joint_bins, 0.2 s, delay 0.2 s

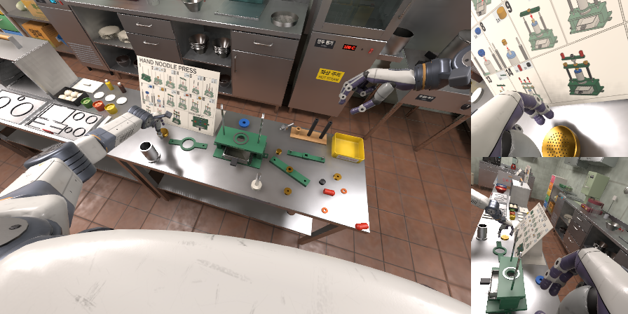R joints 68 61 -61 86 125 -65 -34, 565 -249 1144, -15 42 -90, 59 76 26, 26, tips 15 26 124, 24 67 125, 7 67 125, -10 40 66, -21 39 60. L joints 44 43 -60 50 42 -35 41, 653 476 801, 0 0 -100, -93 -37 0, 74, tips 15 -2 125, 24 -91 126, 6 -91 125, -10 -41 66, -21 -39 60. Torso joints 805. Base. Head 9 58. Camera 118 11 1502, 52 8 -85, 16 -99 0

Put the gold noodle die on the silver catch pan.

128 128 128 128 128 128 128 71 128 128 128 128 128 128 128 128 128 128 128 128 128 128 128 128 128 128 128 128 128 128 196 128 128 128 128 128 128 128 128 128 128 128 128 128 128 128 128 128 128 128 128 128
